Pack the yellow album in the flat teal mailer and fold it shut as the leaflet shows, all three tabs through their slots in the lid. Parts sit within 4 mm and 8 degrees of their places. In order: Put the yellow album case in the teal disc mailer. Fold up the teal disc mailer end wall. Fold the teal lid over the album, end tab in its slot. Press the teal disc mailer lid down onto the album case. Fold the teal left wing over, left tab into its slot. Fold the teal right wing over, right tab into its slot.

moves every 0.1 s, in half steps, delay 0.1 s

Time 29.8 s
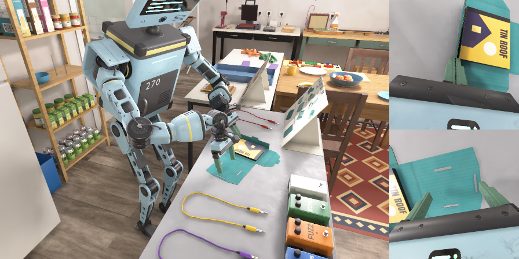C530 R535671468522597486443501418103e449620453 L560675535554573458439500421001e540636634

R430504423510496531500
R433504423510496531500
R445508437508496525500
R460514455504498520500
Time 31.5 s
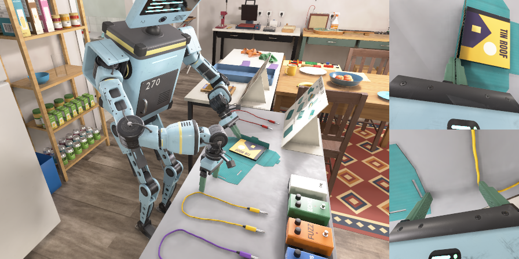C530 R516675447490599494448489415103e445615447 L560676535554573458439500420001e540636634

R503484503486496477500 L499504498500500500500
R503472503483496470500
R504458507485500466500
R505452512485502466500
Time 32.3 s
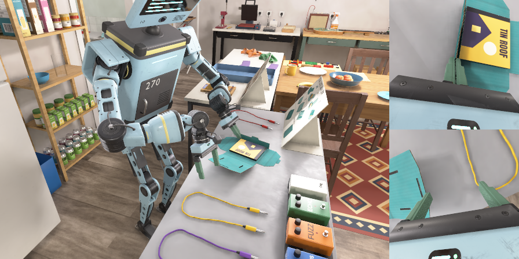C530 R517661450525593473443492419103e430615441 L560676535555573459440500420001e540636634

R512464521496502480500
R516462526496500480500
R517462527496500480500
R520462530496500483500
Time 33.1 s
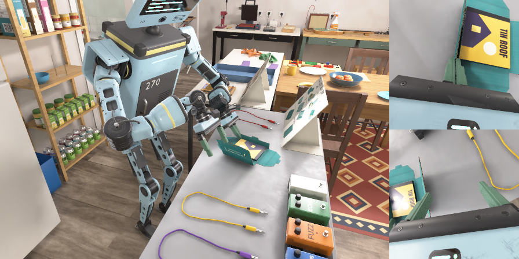C530 R527642465546583469440504420103e436614442 L560676535555573459440500420001e540636634

R556478576511500494500
R557496575512498490500
R553522567512500490500
R550546563509500492500
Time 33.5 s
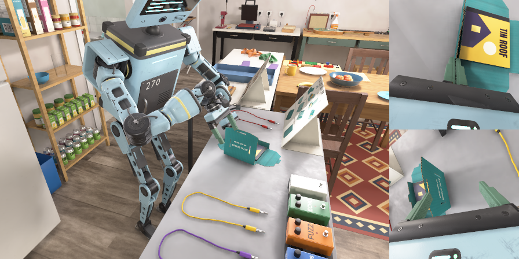C530 R541640482551583477441515421103e452616452 L560676535555573459440500420001e540636634

R546562555506500495500
R545570548506500495500
R542576535506500498500
R538576530506498495500
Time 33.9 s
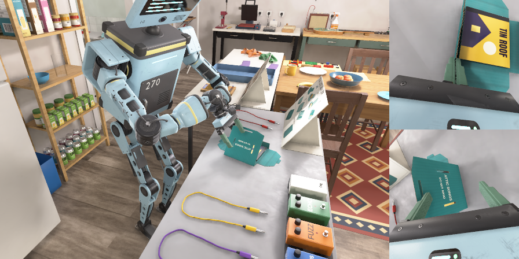C530 R550652492554582481441520422103e457621459 L560676535555573458440500420001e540636634

R532584523508498494500
R527586517506500495500
R520568512494500505500
R512544511479500515500
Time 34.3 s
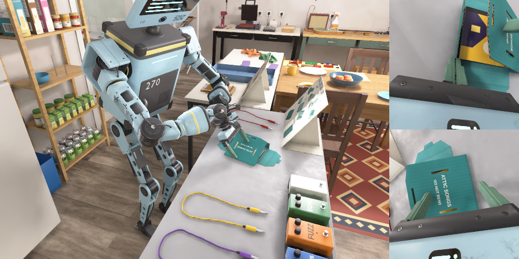C530 R557671497555582483442523422103e460628469 L560676535555573459440500420001e540636634

R508520509479500515500
R505510509486500509500
R506502508494500505500
R506500508
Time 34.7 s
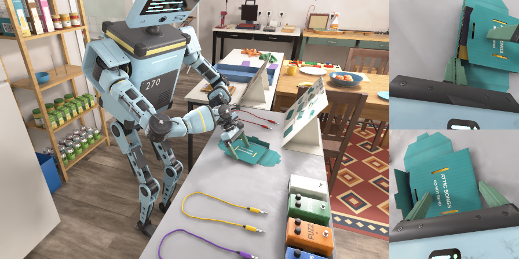C530 R558673499549583474440510420103e465626475 L560676535555573458440500420001e540636634

R506494508502500499500
R506486508505500496500
R506480511511498491500
R507478512517498489500
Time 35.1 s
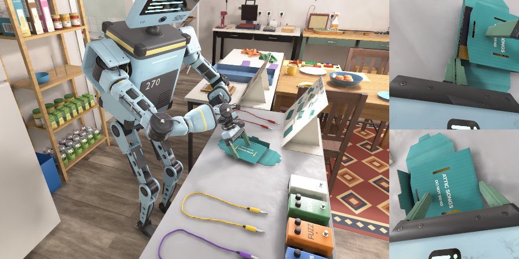C530 R559671500550583475440512421104e466626475 L560676535555572459440500420001e540636634

R507478515518500487500
R508478516518500487500
R511484519511500494500
R514492523500500500500
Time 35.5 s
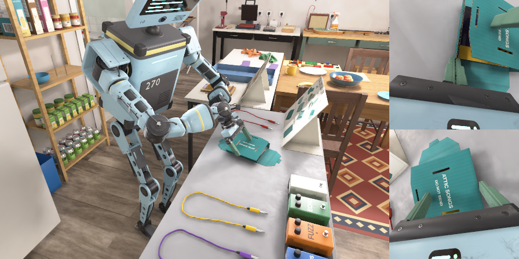C530 R560667501556581484442525422104e463627472 L560676535555573459440500420001e540636634

R514496520
hold
R501500502
hold
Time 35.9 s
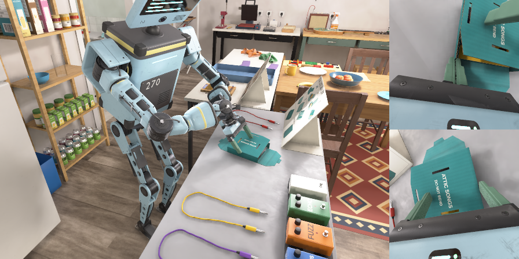C530 R562666504556581483442523422104e466626475 L560676535555573459440500420001e540636634

R501502502501500502500
R505506503492496506500
R508508506485494510500
R509506508486496509500
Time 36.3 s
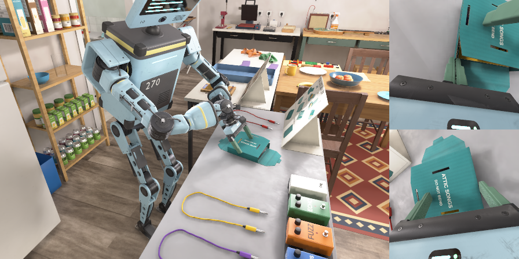C530 R563667505553582481443518420104e467625475 L560676535555573459440500420001e540636634

R510504509494498505500
R509504511
R507506512497500503500
R506508508492500506500
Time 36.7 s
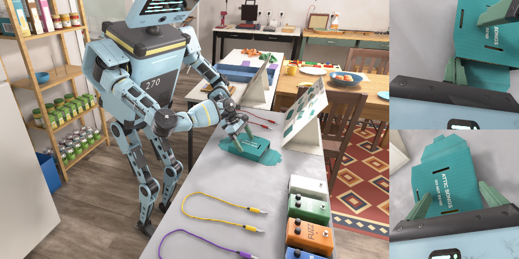C530 R564668506550583477443512419104e471623479 L560676535555573459440500420001e540636634

R504506505489500506500
R498504501493500504500
R496504498498500501500
R495502494506500498500
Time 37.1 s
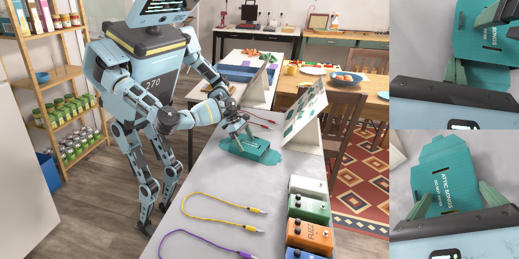C530 R565668506548583473443506418104e472622481 L560676535555572459440500420001e540636634

R491496489515500493500
R486494480524500485500
R485494476527500483500
R489498481517500489500
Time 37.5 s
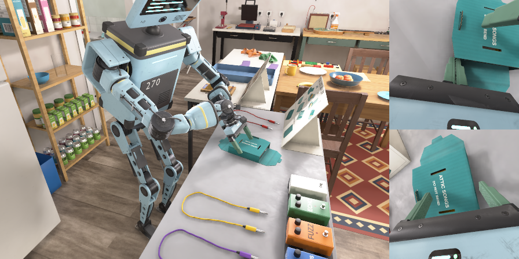C530 R562667504555582483444522420103e467625475 L560676535555572459440500420001e540636634

hold
R501500502502500499500
hold
R502496499500500500460 L500502500501500502510
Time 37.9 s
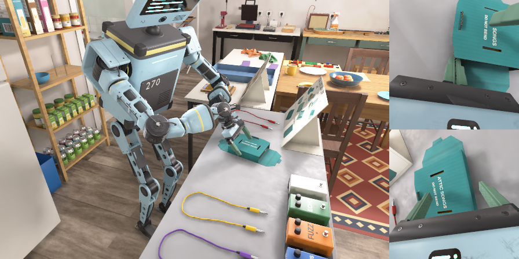C530 R561667502558580488445528421103e462627471 L560676534555572458440500420001e540636634

R502476499500500500460 L500502500501500502507
R503456497502500499460
R514470486510500497460 L500502500
R528496474520498493460 L497502503
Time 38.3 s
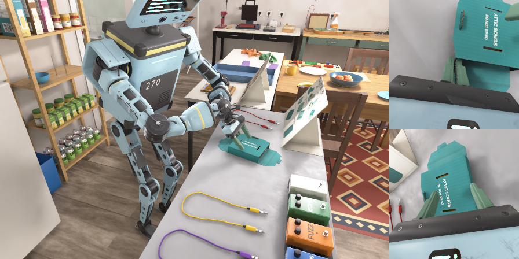C530 R562661502559580489445529422062e463625470 L560676534554573459440500420006e540636634

R536510468526498491460 L482498513500496500500
R536508468528500490467 L468492521500494503500
R534506469527500488500 L476476515492496512500
R533506470525500490500 L494458505485498523500
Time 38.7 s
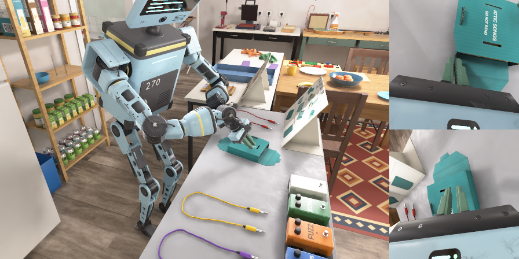C530 R569662495564577504448547429005e462625468 L555674537554574459442498419006e539637636

R520504481516500494500 L510450497482500528500
L518452487480502529500
R500500500 L515472477480506529500
L511490470482508528500
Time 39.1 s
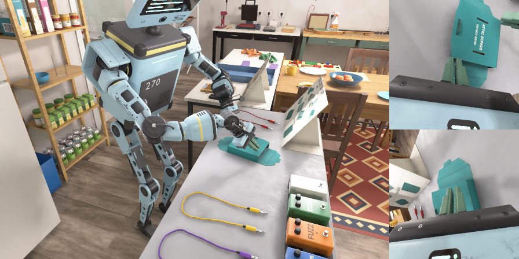C530 R573663491567573512450556434005e461625468 L558665536538577449444475421006e543631640

L509498467483508530500
L510498465482508528500
L509498467482508528500
R500502500 L508500470482508525500
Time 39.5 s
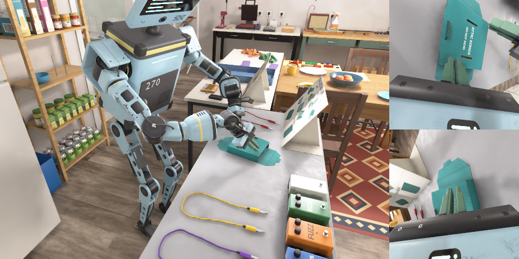C530 R573663491567573512450556434005e461625468 L560664529518576437447454429006e545628640

R500510500 L505508481489504515500
R500520500 L502518493
R500520500 L499520498498500501500
R498514501 L501516502
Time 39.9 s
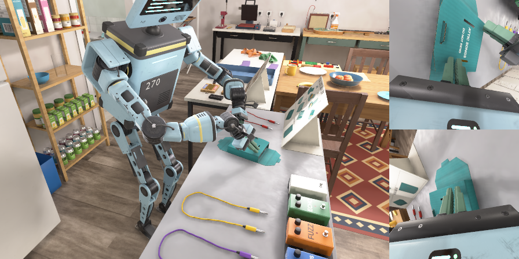C530 R573665491567574512450556433005e461626468 L560667525509573432450444433006e545628639

R490510501 L511510504
R477510501 L524510506
R461510504 L544508505
R450508508 L559508503
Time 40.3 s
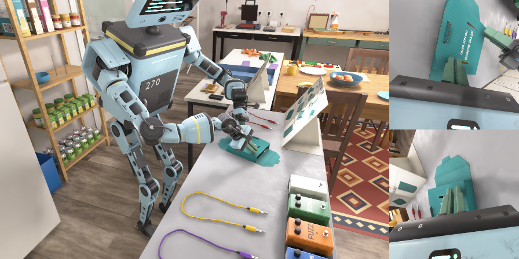C530 R570666491568573511451556433004e459627468 L563667526508572431450443434005e545628640

R441508520 L570508491
R445508528 L568508482
R464508522 L544508484
hold
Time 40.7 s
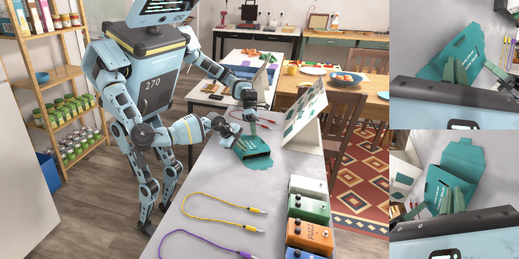C530 R559666495568573511451556433004e450631463 L576667524508573432450444434005e549626636

hold
hold
R481508524e488516507 L526506481
R465508545 L548506460
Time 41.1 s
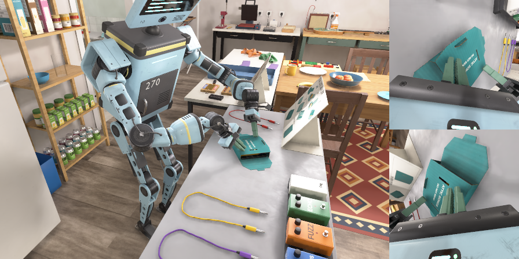C530 R558666496568573511451556433004e449632463 L577667523508573432450444434005e549626634

R465508555 L546508446
R478508552 L533508446
R487508544 L523508455
R493506532 L513508469
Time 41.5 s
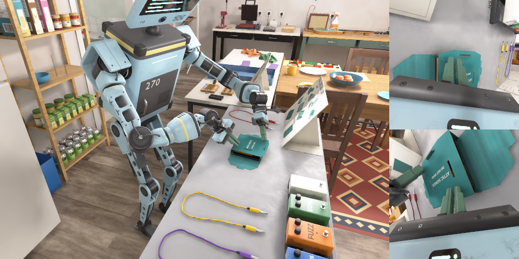C530 R552666507568573511451556433004e447637467 L586667511508573432450444434005e552626620

R497494518 L506512485
R497484503500498503500 L503516495
R498488470493496514500 L502516499
R498502439486494524500
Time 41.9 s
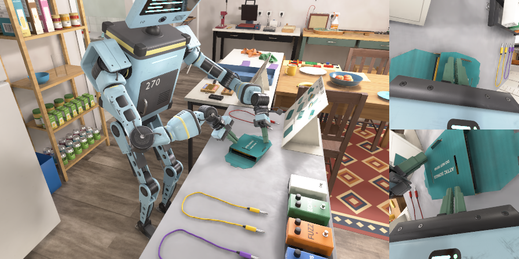C530 R551664509566574511450555433005e448636467 L587667509509573432450444434005e552626618

R500508425484494531500
R497510424484494531500
R497508427484494531500
R494512430484492531500
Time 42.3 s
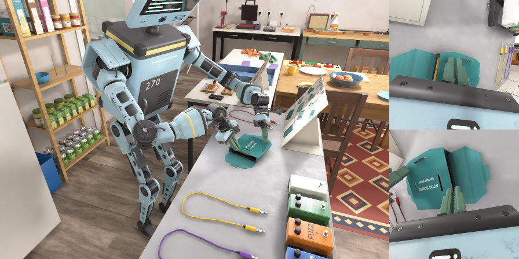C530 R550666491545589503443531424005e455625461 L587667509509572432450444434005e552626618

R490512438486492533500
R486516446488492533500
R481518456491492533500
R478520464493494535500
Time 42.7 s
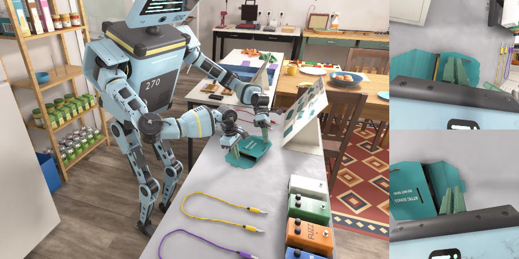C530 R547669479522598497443511419005e461618461 L587667509509572432450444434005e552626618

R476520468493494535500
R474520469495494535500
R475520474496494532500
R479520478495494528500
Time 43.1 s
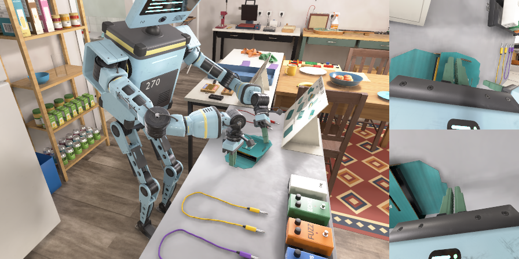C530 R542673474499600494445495416005e466615464 L587667509509572432450444434005e552626618

R488524486492496522500
R496524495492498515500
R500516500
hold
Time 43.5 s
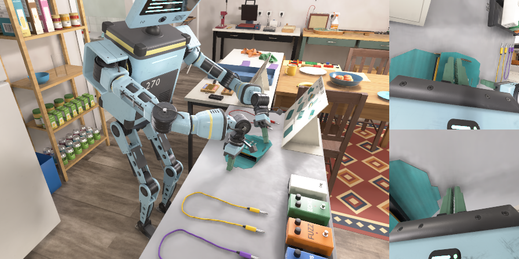C530 R539677472485598489449483416004e471613470 L587667509509572432450444434005e552626618

hold
R510502509500502500500
R518498519498504501500
R521500522
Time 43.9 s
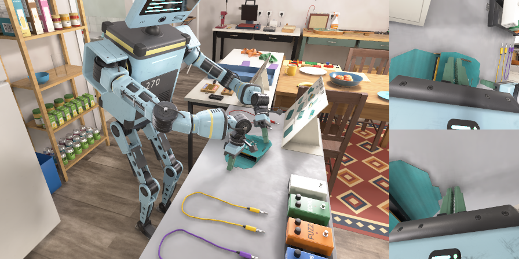C530 R540677473485598489448483416005e472613471 L587667509509572432450444434005e552626618

R513502513499500498500
R508500506496498493500
R505494503493498485500
R505486506486500477500
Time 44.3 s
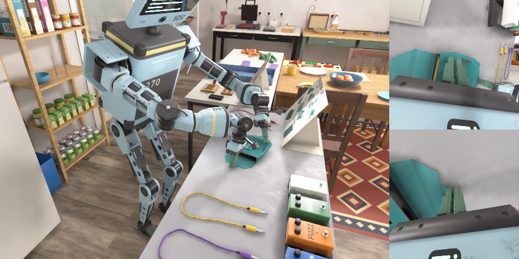C530 R543676475490598485448482417004e473613472 L587667509509572432450444434005e552626618

R506482508483502470500
R509486514485504473500
R510494515489506481500
R514502517495504488500
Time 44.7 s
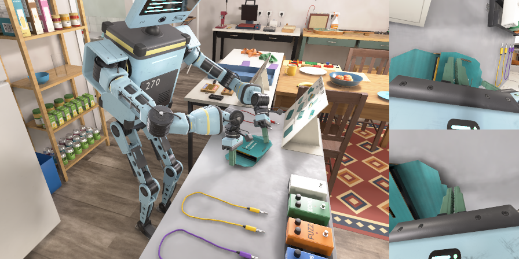C530 R543673476505597474442482420003e468615467 L587667509509572432450444434005e552626618

R514508517
R512514514502500499500
R508516509501502502500
hold
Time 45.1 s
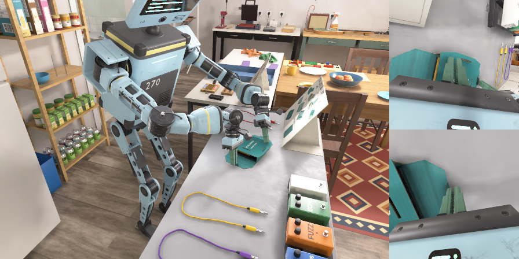C530 R545675479507596473441482422004e468616468 L587667509509572432450444434005e552626618

R500504500504500502500
R488500489515502508500
R478498480523504512500
R483498483518502509500
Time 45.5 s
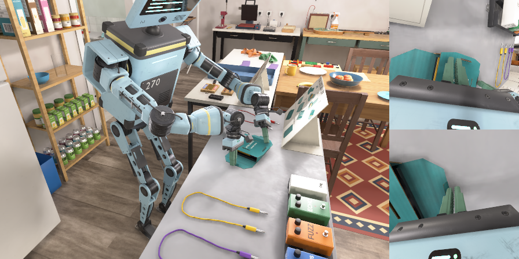C530 R543675477501598482440487421005e468616468 L587667509509572432450444434005e552626618

hold
hold
hold
hold
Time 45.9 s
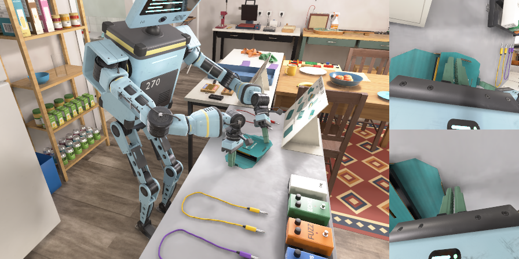C530 R542675477500599485440488421005e467616467 L587667509509572432450444434005e552626618

hold
R502502496
hold
hold
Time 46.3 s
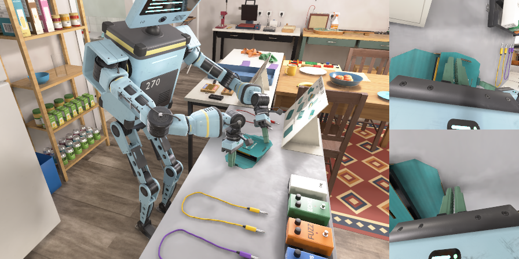C530 R542675476500599485440488421005e467616467 L587667509509572432450444434005e552626618

hold
R506504501507496505500
R508508501515492511500
R510508502517492514500
R508508504515492511500
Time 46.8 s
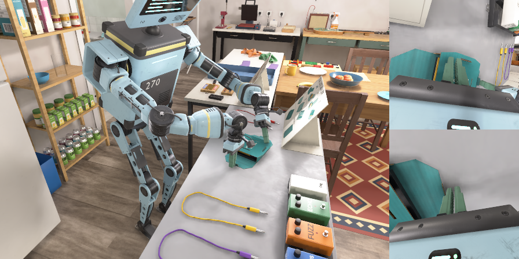C530 R543676476497599490443490418005e469615469 L587667509509572432450444434005e552626618

R508504506511494504500
R508502506
R505494503495498488500
R507482505488498476500
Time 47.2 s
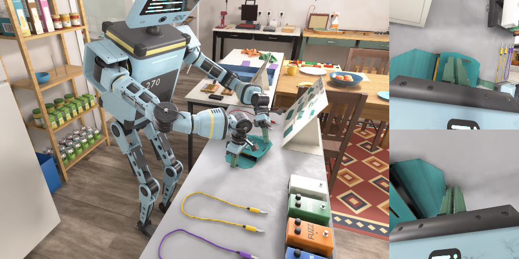C530 R544677477492600498447494416004e473614472 L587667509509572432450444434005e552626618

R508474506487500469500
R512466511487504466500
R517462520492506465500
R523460530493508464500
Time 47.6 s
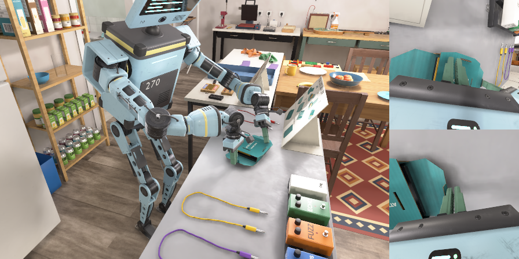C530 R545672478512599488445496416004e465616464 L587667509509572432450444434005e552626618

R533464546492508468500
R540470555490508472500
R543484558491504479500
R537498550492502484500
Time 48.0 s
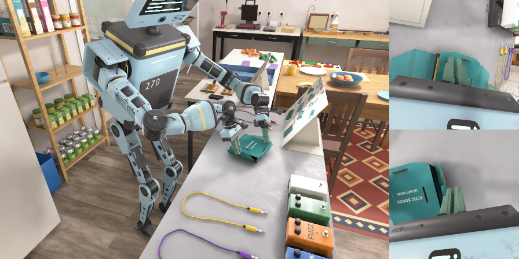C530 R551663486533592479440504420004e464618464 L587667509510572432450444434005e552626618

R529510538491502486500
R519518526494500489500
R510514515
R505508506
